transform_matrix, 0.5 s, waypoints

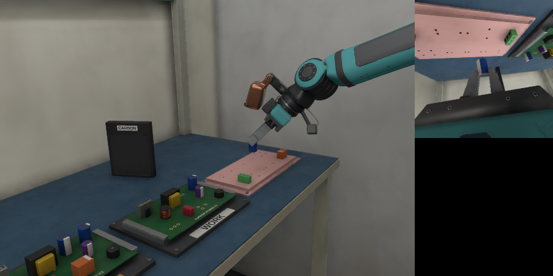R 661 -120 107, 70 7 -71, -9 100 0, 21. Camera 420 795 391, 36 -89 -28, -93 -37 -4
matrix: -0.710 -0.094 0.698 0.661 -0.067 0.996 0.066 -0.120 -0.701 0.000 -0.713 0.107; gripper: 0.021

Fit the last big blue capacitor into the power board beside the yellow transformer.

matrix: -0.627 0.462 0.627 0.720 0.329 0.887 -0.325 -0.009 -0.706 0.003 -0.709 0.108; gripper: 0.015
